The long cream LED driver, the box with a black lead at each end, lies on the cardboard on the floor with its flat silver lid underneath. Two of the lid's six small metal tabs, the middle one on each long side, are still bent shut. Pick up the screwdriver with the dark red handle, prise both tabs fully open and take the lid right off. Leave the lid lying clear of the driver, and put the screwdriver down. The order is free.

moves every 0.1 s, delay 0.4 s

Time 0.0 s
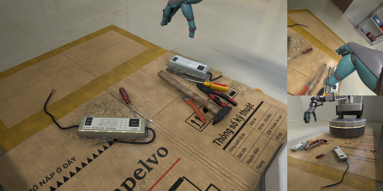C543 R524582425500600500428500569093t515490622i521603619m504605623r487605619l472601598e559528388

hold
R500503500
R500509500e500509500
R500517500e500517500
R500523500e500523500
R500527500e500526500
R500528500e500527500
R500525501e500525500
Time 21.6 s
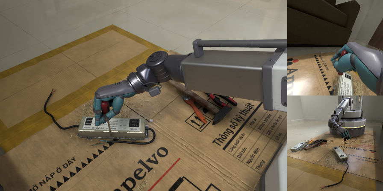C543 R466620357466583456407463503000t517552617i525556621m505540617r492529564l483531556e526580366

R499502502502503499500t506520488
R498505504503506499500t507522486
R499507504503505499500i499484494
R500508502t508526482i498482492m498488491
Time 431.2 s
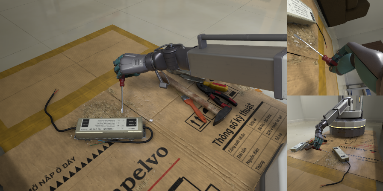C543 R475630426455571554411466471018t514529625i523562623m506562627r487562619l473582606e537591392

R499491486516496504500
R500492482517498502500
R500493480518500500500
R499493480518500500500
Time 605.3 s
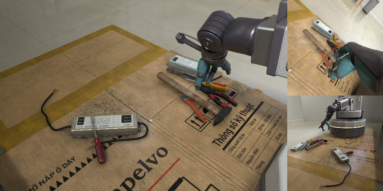C543 R544610390486599494562514577047t515519622i521583623m504578623r484646587l463619584e554552352

R527531514
R524530512
R519524510500500499500
R514516507
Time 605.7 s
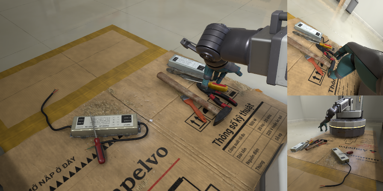C543 R554617395493600506575502566047t515519622i521583623m504578623r484646587l463619584e556560354

R507509503
R502503501
hold
hold
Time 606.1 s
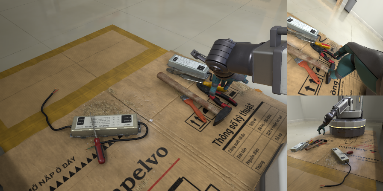C543 R563627400493600507575501566047t515519622i521583623m504578623r484646587l463619584e562568357

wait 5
R500509500
R500517500
R501524500500499500500
R501528500
R501530499500499500500
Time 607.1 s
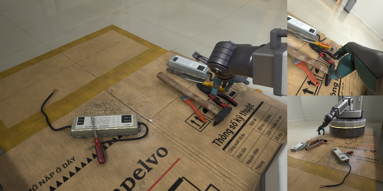C543 R563628400493600507575501566047t515519622i521583623m504578623r484646587l463619584e562570357

R500529499
R500524500500499500500
R500520500
R500516500
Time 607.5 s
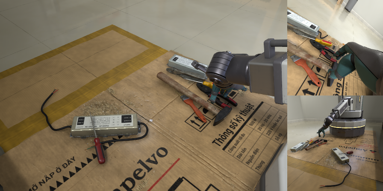C543 R564639400493600507575500567047t515519622i521583623m504578623r484646587l463619584e563579357

R500513500
R500512500
R500511499
R500507500
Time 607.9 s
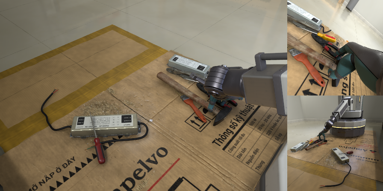C543 R564648399493600507574500567047t515519622i521583623m504578623r484646587l463619584e562587358

hold
hold
hold
hold
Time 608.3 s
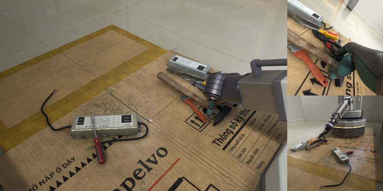C543 R564653399493600507574500567047t515519622i521583623m504578623r484646587l463619584e562590358

Rt501504500i500493500m500489500
Rt503522498i501486500m499492502
Rt506537492m499492502
Rt506539487i501491500m500496501
Rt507538479i500491499m500489498
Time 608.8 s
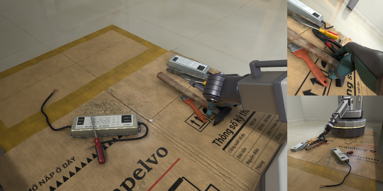C543 R564653399493600507574500567045t515519622i521582624m504576623r484646587l463619584e562590358

Rt506538476m500488499
Rt503537474i500486499m500489499
Rt502537473i500486499m500488499
Rm501486498
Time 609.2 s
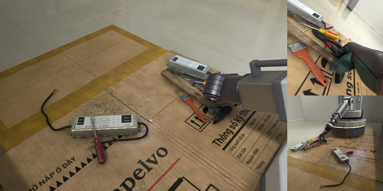C543 R563653399493600507574500568019t521540620i522577624m503572625r484646587l463619584e562590358

hold
hold
R501504500
hold
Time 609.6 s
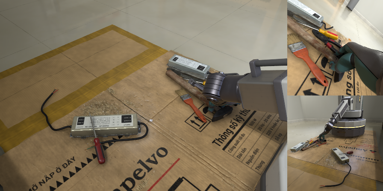C543 R563652399494600507574500568018t522543620i522579624m503572627r484646587l463619584e562590358

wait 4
R501501500
R501497500
R501494500
R500492501
R500491500t502534474
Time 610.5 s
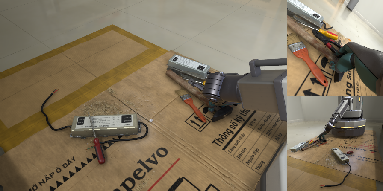C543 R563652399494600507574500568018t522543620i523579624m503572628r484646587l463619584e562591358

R500489500500500500500m501485497
hold
R500495500i499483499m501485498
hold
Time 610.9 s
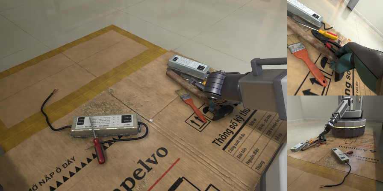C543 R564651400493600507574501568018t522544619i523580624m503574628r484646587l463619584e562588358

hold
hold
hold
hold
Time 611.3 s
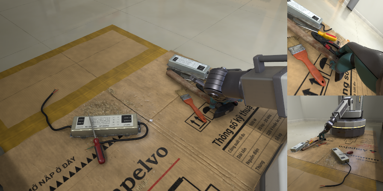C543 R564648399493600506574501568018t522544619i522581624m502574629r484646587l463619584e562586358

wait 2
R500495500
R500491501
R500489501
R501490500
R501490500
R500490500
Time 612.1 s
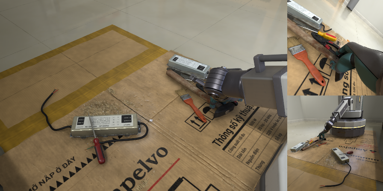C543 R563647399493600506574501568018t522545619i522581624m502574629r484646587l463619584e562585358

R500491500
R500492500
hold
R500497500
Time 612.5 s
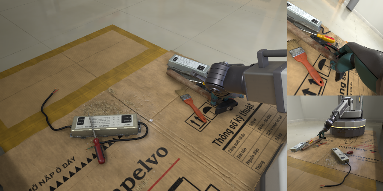C543 R564643400493600506574501568018t522545619i522581624m502574629r484646587l463619584e563581358

hold
hold
R500499500501500500500
hold
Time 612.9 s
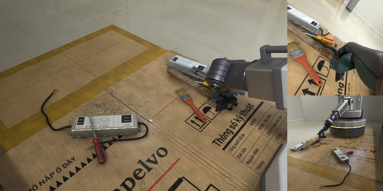C543 R564641400493600506574501568018t522545619i522581624m502574629r484646587l463619584e563579358

hold
hold
hold
R497493499
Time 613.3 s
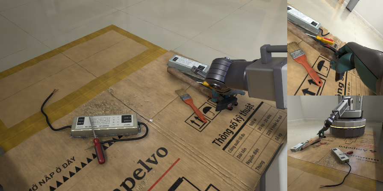C543 R564640400493600506574501568018t522545619i522581624m502574629r484646587l463619584e563580357

R495485498
R492477496
R490471495
R487470495
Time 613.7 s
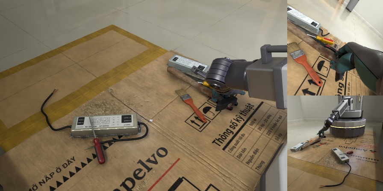C543 R564640399493600506574501568018t522545619i522581624m502574629r484646587l463619584e563579357

R484470495
R476474494501501499500
R468479494
R460487494502501498500
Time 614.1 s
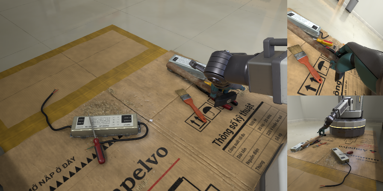C543 R560631398493600507574501568018t522545619i522581624m502574629r484646587l463619584e560570355

R456494495502501498500
R454498495502501498500
R454499496502501498500
R454499495503501498500
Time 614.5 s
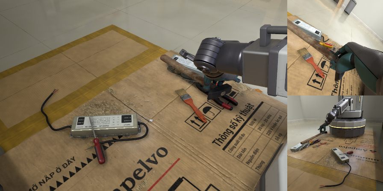C543 R549621396495600508575499567018t522545619i522581624m502574629r484646587l463619584e548564354

R454499495503501498500
R454499495502501498500
R454499496502501498500
R454499495502502499500
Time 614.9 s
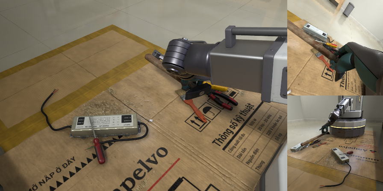C543 R530621394499599511576494565018t522545619i522581624m502574629r484646587l463619584e529566353

R454499495502502499500
R454498495502501498500
R454498496502501498500
R454498495502501498500
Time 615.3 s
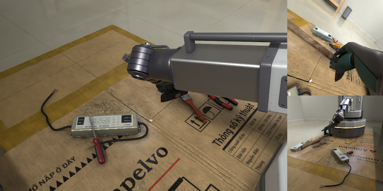C543 R511621392503599514576489564018t522545619i522581624m502574629r484646587l463619584e509568352

R454499495502501498500
R454499495502501498500
R457500496502501498500
R463504496502501499500
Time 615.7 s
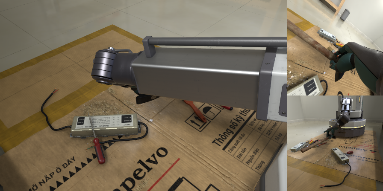C543 R492621390506599516578485561018t522545619i522581624m502574629r484646587l463619584e489570351

R470510497502501499500
R482516497
R493520499
R499518500
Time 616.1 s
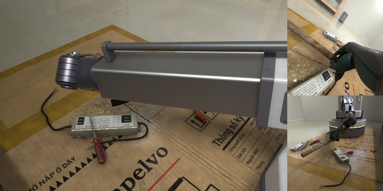C543 R473622388510598518578481559018t522545619i522581624m502574629r484646587l463619584e470572350

R500513500
R501507500
hold
hold
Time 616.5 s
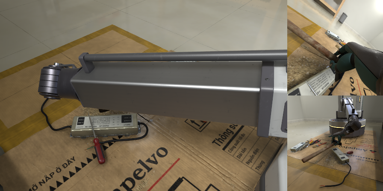C543 R467629388511597520578480559018t522545619i522581624m502574629r484646587l463619584e464580350

hold
hold
hold
R500497500
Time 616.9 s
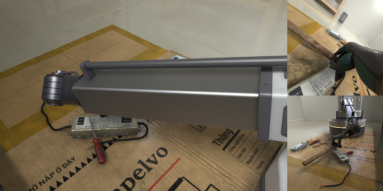C543 R467633388511598519578480559018t522545619i522581624m502574629r484646587l463619584e464582350

R500496500
hold
hold
hold
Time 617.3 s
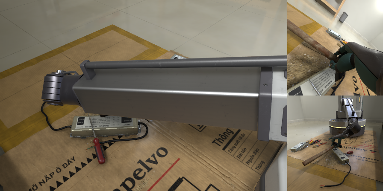C543 R467633388510598519578480559018t522545619i522581624m502574629r484646587l463619584e464582350

hold
hold
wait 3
R503502499500500501500
R507505498499500502500
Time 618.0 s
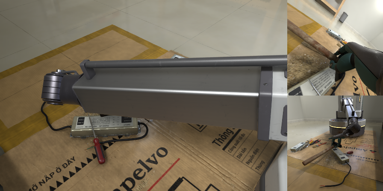C543 R467632388511598519578480559018t522545619i522581624m502574629r484646587l463619584e464582350

R509507498
R509506498499499502500
R508507498
R507507498499500501500
R505507499
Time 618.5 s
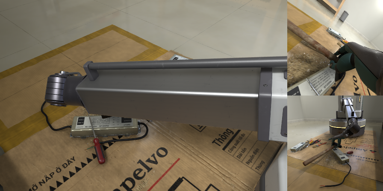C543 R469635387509598518579482559018t522545619i522581624m502574629r484646587l463619584e467583349

R504506499500500501500
R502505499
R501504499
R500504500500500500500
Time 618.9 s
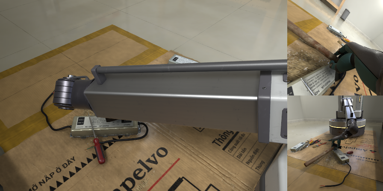C543 R472638386507598517579484560018t522545619i522581624m502574629r484646587l463619584e471586349

R500504500
R500504500
R500504500
hold
